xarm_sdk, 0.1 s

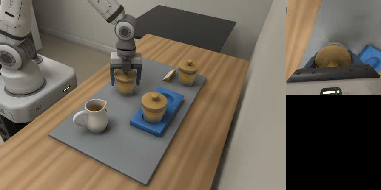R 452 172 864, 0 0 -100, 82 58 0, 88. Camera 856 -452 1394, -36 69 -62, 86 50 6
arm.set_servo_cartesian([452.3, 171.7, 863.9, -179.9, 0.1, 125.2])
arm.set_gripper_position(679)

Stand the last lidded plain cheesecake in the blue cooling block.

arm.set_servo_cartesian([452.4, 171.8, 864.6, -179.8, 0.1, 125.2])
arm.set_gripper_position(598)
